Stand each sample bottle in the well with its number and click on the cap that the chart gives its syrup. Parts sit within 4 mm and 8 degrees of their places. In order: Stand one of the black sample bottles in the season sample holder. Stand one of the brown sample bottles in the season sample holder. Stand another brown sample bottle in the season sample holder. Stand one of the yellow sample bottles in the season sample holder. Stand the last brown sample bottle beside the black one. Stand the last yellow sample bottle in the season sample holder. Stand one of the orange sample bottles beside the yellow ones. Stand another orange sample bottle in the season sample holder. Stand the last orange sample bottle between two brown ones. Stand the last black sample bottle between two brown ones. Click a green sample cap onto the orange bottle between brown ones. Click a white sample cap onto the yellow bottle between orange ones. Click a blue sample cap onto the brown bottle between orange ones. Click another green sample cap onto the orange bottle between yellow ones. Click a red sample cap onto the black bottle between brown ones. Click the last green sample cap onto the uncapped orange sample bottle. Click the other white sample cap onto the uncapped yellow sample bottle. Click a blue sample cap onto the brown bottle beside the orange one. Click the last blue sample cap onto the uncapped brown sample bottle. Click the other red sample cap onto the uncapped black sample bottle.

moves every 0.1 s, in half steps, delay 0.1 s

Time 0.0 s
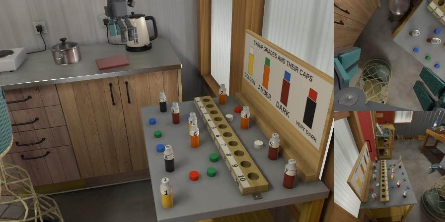C529 R449579549501600500549499413112e409472447

hold
B505500501
B518500505
B532500508
B542500511
B544500512
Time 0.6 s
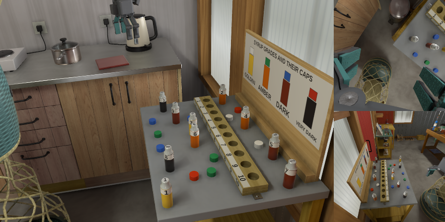C529 R456579556501600500550499414112e416472451

R498498500 B537500510
B523500506
hold
hold
hold
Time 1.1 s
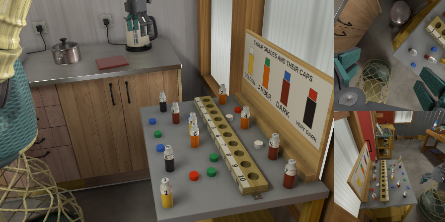C529 R466579566501600500552499415112e430472463

hold
hold
hold
hold
hold
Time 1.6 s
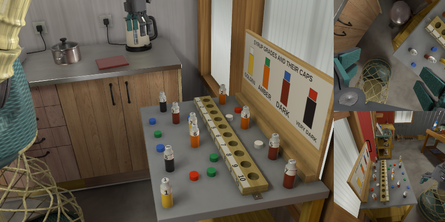C529 R466579566501600500552499415112e430472463

hold
R506516492500500500460
R514534480500500500460
R523558466500500500460
R531574457500500500460
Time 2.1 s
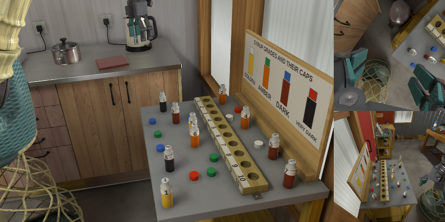C529 R468584563501600500552499415081e431473462

R533582453500500500479e538524485
R535582453500502500500e540528485
R535584451e536528489
R533584451e534526491
R533584451e536528493
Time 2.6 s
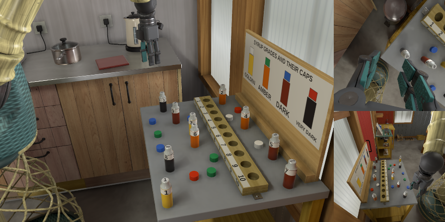C529 R477606550500600500552500414050e440480459

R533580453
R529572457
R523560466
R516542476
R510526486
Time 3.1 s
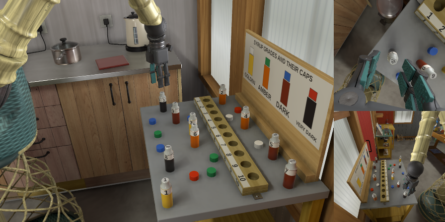C529 R485627539500600500552500414050e450488458

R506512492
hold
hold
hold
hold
